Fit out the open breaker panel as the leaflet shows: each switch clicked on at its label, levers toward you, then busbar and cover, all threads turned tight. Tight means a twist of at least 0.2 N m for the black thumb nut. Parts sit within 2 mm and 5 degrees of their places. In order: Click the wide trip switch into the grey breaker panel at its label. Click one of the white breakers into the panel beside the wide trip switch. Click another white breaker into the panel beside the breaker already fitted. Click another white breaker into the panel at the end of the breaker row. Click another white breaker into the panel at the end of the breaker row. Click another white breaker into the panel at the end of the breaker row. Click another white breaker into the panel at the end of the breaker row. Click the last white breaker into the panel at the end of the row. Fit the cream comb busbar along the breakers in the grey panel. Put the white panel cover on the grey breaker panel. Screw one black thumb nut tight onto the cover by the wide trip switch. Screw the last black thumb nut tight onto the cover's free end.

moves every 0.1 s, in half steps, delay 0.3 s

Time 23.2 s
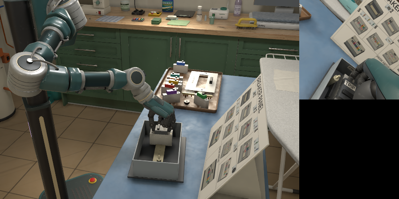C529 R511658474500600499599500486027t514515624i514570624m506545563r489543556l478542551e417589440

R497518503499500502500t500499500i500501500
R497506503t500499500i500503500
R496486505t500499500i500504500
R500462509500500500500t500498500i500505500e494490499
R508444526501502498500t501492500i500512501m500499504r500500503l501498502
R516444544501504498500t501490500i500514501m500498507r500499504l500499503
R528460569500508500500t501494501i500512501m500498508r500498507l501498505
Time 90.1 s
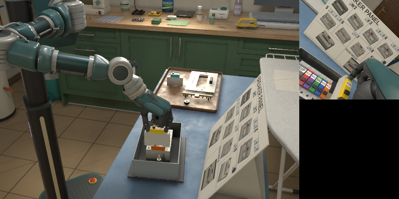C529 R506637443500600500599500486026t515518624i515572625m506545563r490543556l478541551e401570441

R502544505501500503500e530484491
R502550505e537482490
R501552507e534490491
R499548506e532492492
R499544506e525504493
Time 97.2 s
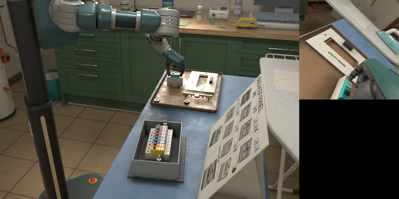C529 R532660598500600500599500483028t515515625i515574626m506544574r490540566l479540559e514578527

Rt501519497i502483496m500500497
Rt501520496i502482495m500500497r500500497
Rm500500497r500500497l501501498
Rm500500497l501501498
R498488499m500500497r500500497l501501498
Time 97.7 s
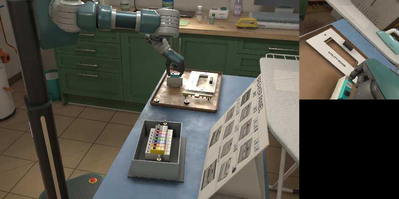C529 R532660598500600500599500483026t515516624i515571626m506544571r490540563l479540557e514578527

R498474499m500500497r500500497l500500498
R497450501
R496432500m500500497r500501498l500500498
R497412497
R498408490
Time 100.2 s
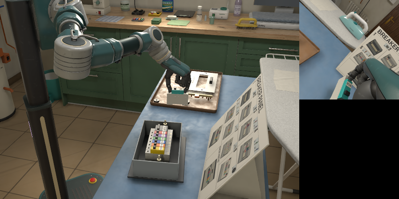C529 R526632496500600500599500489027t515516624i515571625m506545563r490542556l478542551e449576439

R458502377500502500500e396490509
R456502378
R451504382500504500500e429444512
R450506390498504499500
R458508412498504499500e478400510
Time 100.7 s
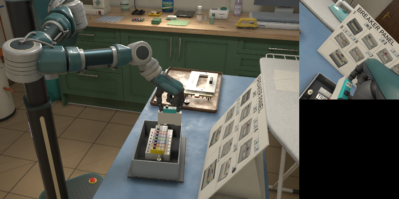C529 R516633464500600500599500488027t515516624i515571625m506545563r490542556l478542551e417577438

R468512433e501400507
R482514461499502502500e512428503
R492512483e511474500
Re507490499
R498502504
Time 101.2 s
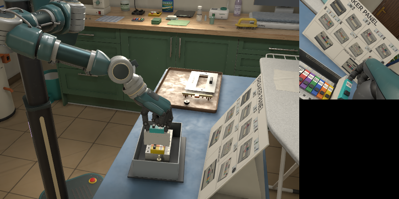C529 R506635440500600500599500486027t515516624i515571625m506545563r490542556l478542551e405558441

hold
hold
hold
hold
R502500505
R504500506t500519497r500501499
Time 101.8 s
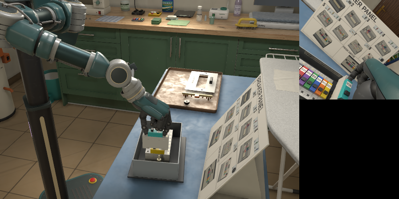C529 R505637439500600500599500485027t515516624i515571625m506545563r490542556l478542551e406554441

R504500506
hold
hold
R501500503
R503508503e512498497
R505520504e524492495
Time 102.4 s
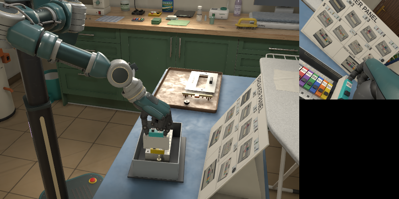C529 R506637439500600500599500485027t514516624i515571625m506545563r490543556l478542551e406554441

R503536503502500501500e536488494
R502546501e543490493
R502546501504500500500e543490493
R501538503509500500500e548482495
R498532504509500500500e549478498
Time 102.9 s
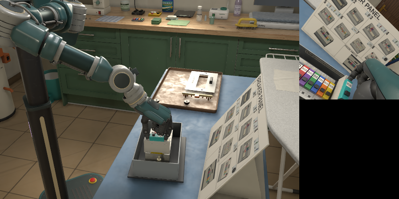C529 R506642439500600501599501486027t514516624i515571625m506545563r490543556l478542551e410553440

R498528504507500499500e546482499
R500526504e530502496
R499526506e516520494
R499526508496500500500t502519497e499536493
R500524509493500501500e490548493
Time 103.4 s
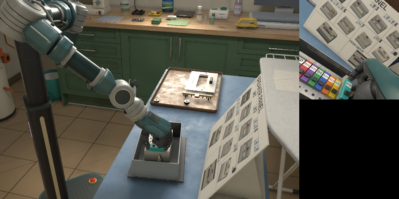C529 R506652439500600507599501486027t514516624i515571625m506545563r490543556l478542551e420549439

R500524509e492544494
R501526507497500501500e504530495
R498524504
R499528502
hold
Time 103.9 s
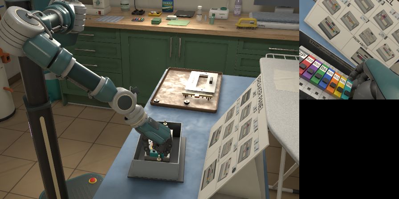C529 R507658440500600504599500486027t515516625i515570625m506545563r490543556l478542551e418558438

hold
R497526501
hold
Rt501516498i502488498
Rt501505500i501496500
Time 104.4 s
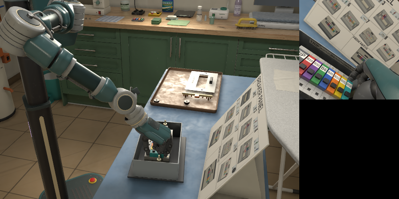C529 R507658440500600504599500485028t514515624i515569624m506545563r490543556l478542551e419558437

R497522501t500499500i500501500
R497514503t500499500i500502500
R498504504500500500500t500499500i500503500
R499482506t500498500i500504501
R501460512t500497500i500509501m500500502r500499501l500499501
R508444527i500509501m500499506r500499502l501498503
R514444548t501500500m500498507r500498506l500498505
R528462576500502500500t500503500m500499507r500499504e493532495
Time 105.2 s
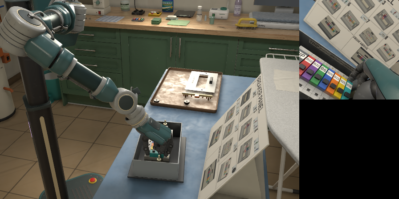C529 R507657440500600504599501485032t514511624i515571624m506545563r490543556l478542551e419557438

R538480598m500500506r500497504
R546492614498504499500t500503500r500498503l501500502
R547496621497504501500i500501500r500499503
R550498625497504501500m500500501r500500502l501500502
R547500626r500500502l500500502
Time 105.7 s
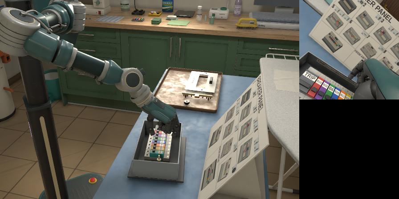C529 R512646453501600504599500484035t515512624i515579625m506543571r490541561l478539556e417560438

R548502624498504499500r500500502e619530509
R548500624r500501501l500500502e629522520
R548500624499504502500r500501501e642512534
R546500623499504502500
R544502622497504501500
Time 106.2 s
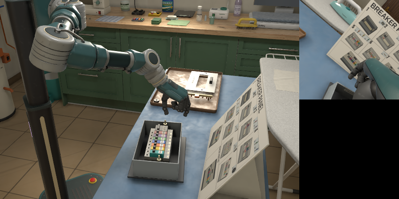C529 R525646484501600502598500481034t515513624i515580625m506543574r490539565l479539559e440570437

R546498623
R545498625498502499500
R544500622500504500500e617490596
R544500622500504500500
R545498620498504499500
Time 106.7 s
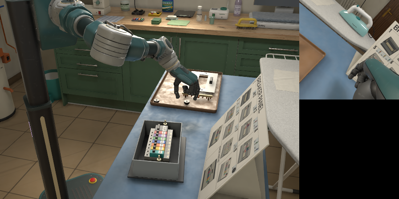C529 R538646515500600501598500478034t515513624i515580625m506543574r490540566l479539560e477570450

R541502616
R537506608500502500500
R528518585500502500500
R520530559
R510546531501502498500
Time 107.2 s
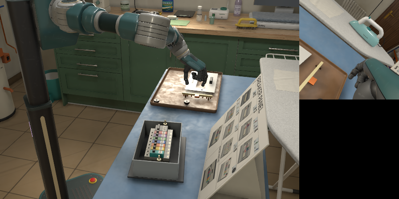C529 R550646546500600500597500475034t515513624i515580625m506543574r490540566l479539560e503569477

R503554512e509522528
R497556503e505520518
R497548501
R497536501
R497520501
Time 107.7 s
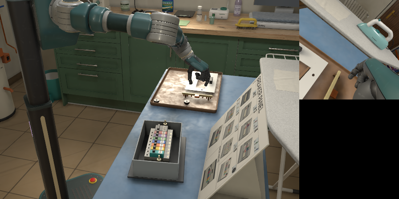C529 R555656559500600500596500473034t515513624i515580625m506543574r490540566l479539560e510573493

R496508500
hold
hold
hold
hold
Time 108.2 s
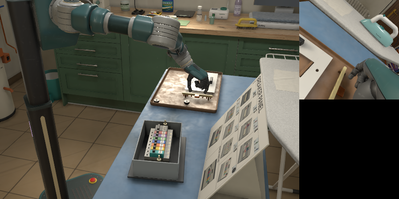C529 R555664560500600500596500473034t515513624i515580625m506543574r490540566l479539560e511577495

hold
R496498498
R495498498
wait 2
R497498501
Rt500502500i500498500
R497504501t500505500i500495500
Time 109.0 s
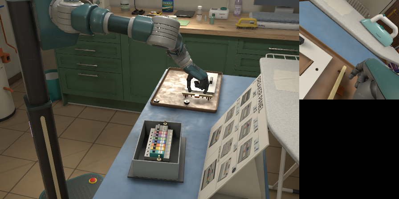C529 R555664559500600500596500473034t515513624i515580625m506543574r490540566l479539560e510577495

R499512502
R499522502t500504500i500495500
R498528504t500504500i500495500
R497528503i500495500
R496522500t500504500i500495500
Rt500503500i500495500
R497502501t500504500i500495500
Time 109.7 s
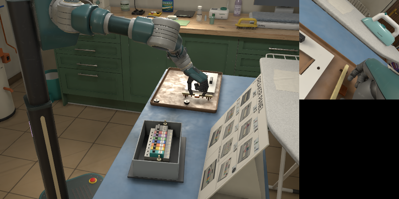C529 R555667559500600500596500473027t515518624i515575625m506543574r490540566l479539560e511579496

Rt500504500i500495500
R497500501t500504500i500495500
Rt500504500i500495500
Rt500504500i501495500
Rt500504500i501494500
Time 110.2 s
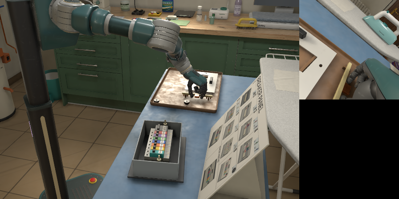C529 R555671560500600500596500473017t515524624i515567625m506543574r490540566l479539560e511580497

Rt500504500i501494500
Rt500499500i500499500
Rt500506499i500494498r500500499l500500499
Rt501513496i502488495m500500497r500500497l500500497
Rt502518495i503484494l501500497
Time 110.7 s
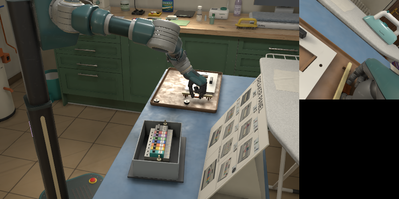C529 R555671560500600500596500473009t515528624i516560626m506543574r490540566l479539560e511580497

Rm500500497r500500497
Rt501518495i502484494m500500497r500500497l501501497
Rm500500497
Rm500500497r500500497
Rt502517495m500500497r500500497l500500498
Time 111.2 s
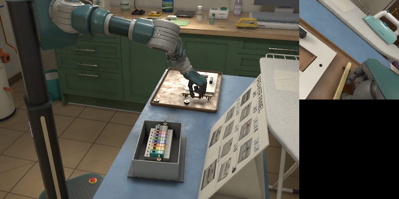C529 R555671559500600500596500473007t515529624i517559625m506544571r490540563l479539557e511580497

hold
Rm500500497r500501498l500500498
R497490501
R497478501m500500497r499501498l500501498
R497456501
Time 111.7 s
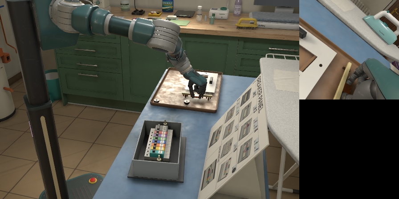C529 R555671559500600500596500473007t515530624i516559625m507544567r491540559l479540554e511580497

R498436499
R496416498m500501499r500502499l500501499
R493408495499502502500
R486418478497508501500
R474436460500516500500
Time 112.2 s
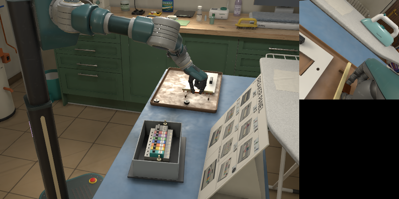C529 R555663559500600500596500473007t515530624i516559625m507544563r490541556l478541551e510577495

R457460433500528500500e478480446
R446478410500536500500
R439492396498542499500
R435498390499544502500
R434500388499546502500
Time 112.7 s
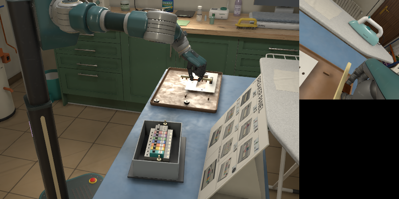C529 R552646554500600500594500466008t515530624i516559625m507545563r490543556l478542551e507569485

R434500388499546502500
R433500390497546501500
R433500390498546499500
R434500388500546500500
R432500387499546502500
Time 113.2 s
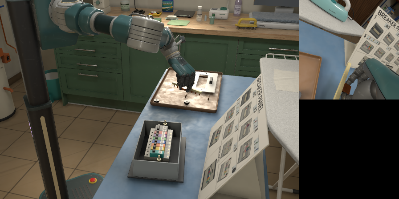C529 R534645523500600500572500431008t515530624i516559625m507545563r490543556l478542551e495570466

R434498388499546502500
R433500390498546499500
R433500390498546499500e392504448
R435498390499546502500e386508456
R436500393499544502500e387506463
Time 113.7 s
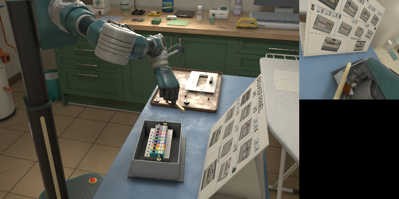C529 R518645495500600500539500408008t515530624i516559625m507545563r490543556l478542551e474570448

R439502396500542500500e395500476
R448508414498536499500e417500485
R461512435498528499500
R478514462500516500500
R488514482499508502500
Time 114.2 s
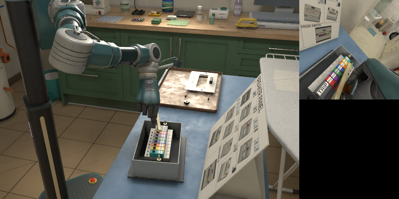C529 R501645467499600500500500400008t515530624i516559625m507545563r490543556l478542551e446571438

R495506496
R499502502
hold
Rt503518494
hold
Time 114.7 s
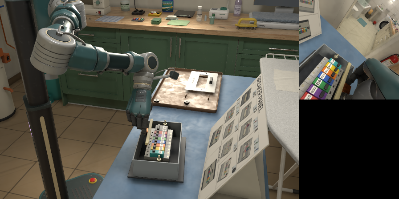C529 R495648456499600500486500401008t515530624i516559625m507545563r490543556l478542551e437571437

hold
hold
R501500503
hold
hold
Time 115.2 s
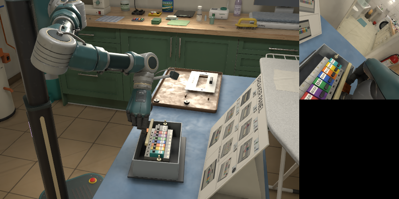C529 R495648456499600500486500401007t516530624i516559625m507545563r490543556l478542551e438571437

hold
R499498502499500497500
R498500504500500496500
R497502503501500494500
R497504503499500493500
R497510501499500493500
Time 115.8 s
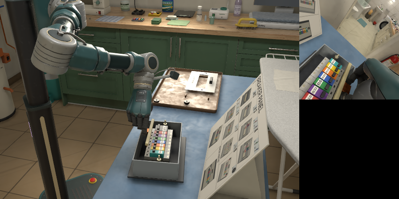C529 R496648456500600500486500401007t516530624i516559625m507545563r490543556l478542551e438571437

R497518501501500494500
R497526501
R499532502t501517495
R499530502
R499526502
